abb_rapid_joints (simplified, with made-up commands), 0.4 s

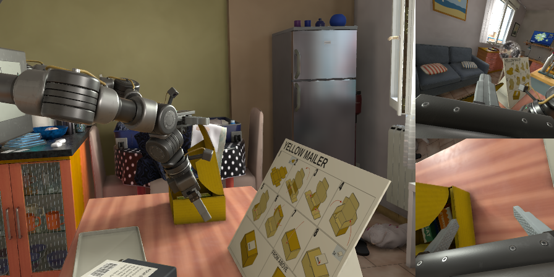R joints 83 31 -101 83 -47 -15 133, 664 -182 73, 42 25 -87, 14 -97 -21, 110. L joints 80 21 -106 94 23 -34 79, 693 -38 285, 79 -62 -3, -62 -79 0, 0. Torso joints 788. Base. Camera 599 -1280 420, 8 99 -15, 100 -9 -4
T_ROB_R: MoveAbsJ [82.6,30.8,-101.1,83.4,-46.6,-14.5,132.7], v10, fine, tool0;
T_ROB_R: g_MoveTo 110.0;
T_ROB_L: MoveAbsJ [80.0,21.0,-105.6,93.6,23.0,-33.7,79.0], v10, fine, tool0;
T_ROB_L: g_MoveTo 0.0;
Set_torso [788.5];
Set_base [0.0,0.0,0.0];

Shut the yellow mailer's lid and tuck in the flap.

T_ROB_R: MoveAbsJ [82.6,28.8,-102.4,81.6,-48.8,-15.3,132.9], v30, fine, tool0;
T_ROB_L: MoveAbsJ [70.8,19.1,-108.4,88.0,41.1,-26.4,67.8], v150, fine, tool0;
T_ROB_L: g_MoveTo 0.3;
Set_torso [787.0];
